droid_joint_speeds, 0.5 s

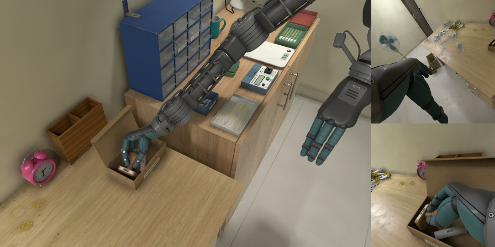R joints 24 37 -32 59 -4 -31 120, 669 -480 28, 62 25 -75, 38 -93 0, 8, tips 16 33 124, 23 55 125, 7 58 125, -10 41 61. L joints 79 18 -84 114 44 -98 90, 457 -47 315, 0 0 -100, -100 0 0, 96, tips 15 12 123, 21 -106 124, 4 -106 125, -13 -107 122. Torso joints 441. Base. Camera 950 38 786, -50 -49 -72, -70 72 -1

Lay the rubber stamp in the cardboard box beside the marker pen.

[0.05, -0.12, 0.02, -0.25, -0.14, 0.14, 0.05, 1.00, -0.002, -0.001, 0.000, 0.000, 0.000, 0.000, 0.000, 0.000, 0.000, 0.000, 0.000, 0.000, 0.00, 0.00, 0.00, 0.00, 0.00, 0.00, 0.00, 0.00, 0.000, 0.000, 0.000, 0.000, 0.000, 0.000, 0.000, 0.000, 0.000, 0.000, 0.000, 0.000, 0.000, 0.000, 0.000, 0.000]
